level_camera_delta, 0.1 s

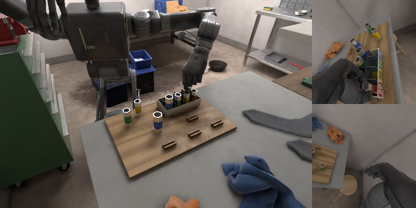R -285 130 556, 0 100 0, 8 0 -100, 96, tips 15 -12 123, 21 106 124, 4 106 125, -13 107 122, -28 104 102. L 127 388 612, 1 100 -1, 53 0 85, 13, tips 15 -27 124, 16 -64 126, 7 -45 63, -10 -43 56, -22 -42 51. Camera 467, -1 61 79, 100 2 0

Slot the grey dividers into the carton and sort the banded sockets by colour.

R500500500500500500500 L500493500500500500503t500502500i500495500m500502506r500502506l501503504
